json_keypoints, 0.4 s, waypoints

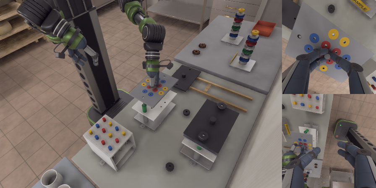R 403 -296 397, -2 25 -97, -96 -27 -5, 44, tips 0 -31 145, 12 30 147, -12 30 147. L 578 -112 220, -1 4 -100, 48 -88 -4, 4, tips 0 10 143, 12 -11 145, -12 -11 145. Base. Camera 952 -577 800, -49 48 -73, 77 64 -9
{"right": {"points": [405.1, -325.2, 513.7, 433.5, -286.8, 399.1, 372.1, -304.2, 395.9], "thumb": [0.0, -30.9, 145.1], "index": [11.5, 30.1, 146.8], "middle": [-11.5, 29.9, 146.6]}, "left": {"points": [579.5, -117.0, 339.4, 584.2, -122.4, 219.0, 572.6, -101.2, 220.0], "thumb": [0.0, 10.4, 143.3], "index": [11.5, -10.6, 145.3], "middle": [-11.5, -11.2, 144.9]}, "base": [0.0, 0.0, 0.000]}

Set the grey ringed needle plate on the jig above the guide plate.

{"right": {"points": [405.0, -324.9, 513.8, 433.4, -286.7, 399.2, 372.2, -304.0, 395.9], "thumb": [0.0, -31.0, 145.1], "index": [11.5, 30.2, 146.7], "middle": [-11.5, 30.0, 146.5]}, "left": {"points": [578.4, -117.0, 319.3, 583.0, -120.9, 199.0, 573.2, -103.4, 199.7], "thumb": [0.0, 0.5, 139.2], "index": [11.5, -0.8, 141.4], "middle": [-11.5, -1.8, 140.9]}, "base": [0.1, 0.0, 0.000]}
